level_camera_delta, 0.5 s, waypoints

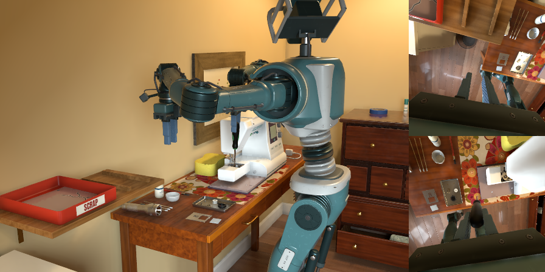R 119 319 1631, -2 98 18, 42 -16 90, 25. L -111 287 1286, 0 100 1, 48 -1 88, 24. Base. Camera 1382, 0 21 98, 100 2 0

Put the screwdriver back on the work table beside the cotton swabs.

R492499496486498505475 L510504517502487493505 B499500500
